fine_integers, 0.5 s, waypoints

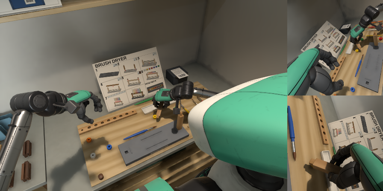R 556 -97 105, 29 -13 -95, 71 69 13, 17, tips 15 30 124, 24 62 125, 6 62 125, -10 43 56, -22 42 51. L 442 243 328, -1 -23 -97, -70 70 -16, 34, tips 15 -22 124, 23 -72 125, 6 -71 125, -10 -40 66, -21 -39 60. Base. Camera -1 247 763, 68 -30 -66, -44 -89 -5
55570,-9703,10465,11212,25827,3,1684,1533,3002,12374,2406,6173,12497,631,6200,12456,-1006,4295,5564,-2194,4163,5054,44212,24331,32818,11447,-28070,3217,3388,1529,-2248,12416,2337,-7157,12532,611,-7116,12483,-981,-4021,6608,-2150,-3878,5967,0,0,0

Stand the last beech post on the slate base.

51125,-407,11455,6706,24614,260,198,1722,4797,11804,2270,5297,12203,574,5382,12079,-1008,4308,5549,-2125,4083,5108,44226,24265,32822,11430,-28003,3230,3343,1544,-2164,12416,2433,-7084,12529,609,-7118,12480,-990,-4080,6541,-2127,-3873,5973,32,-4,5
